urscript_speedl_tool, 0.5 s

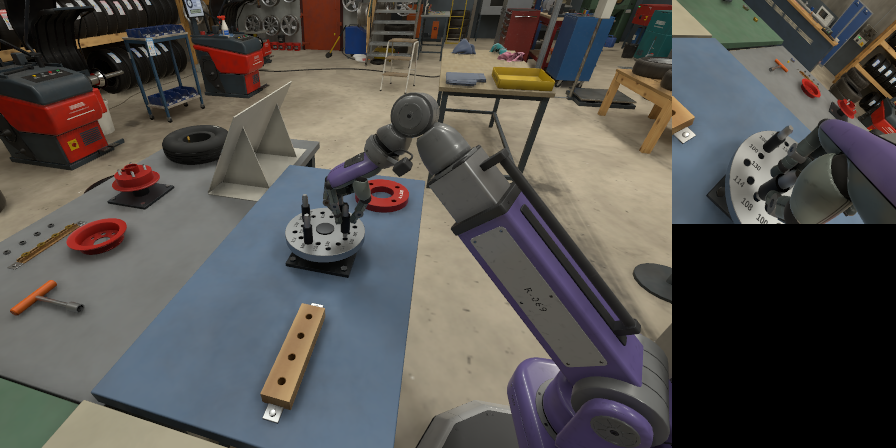R 15 372 539, 0 100 0, -99 0 15, 12, tips 15 32 122, 24 59 122, 6 59 122, -8 28 64, -17 31 57. Camera 492, -1 59 81, 100 1 0

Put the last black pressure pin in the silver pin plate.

speedl(in_tool([0.000, 0.000, 0.024, 0.00, 0.00, 0.00]), a=5)
rq_move(255)
set_thumb([0.000, 0.000, 0.000])
set_index([0.000, 0.000, 0.000])
set_middle([0.000, 0.000, 0.000])
set_ring([0.000, 0.000, 0.000])
set_little([0.000, 0.000, 0.000])
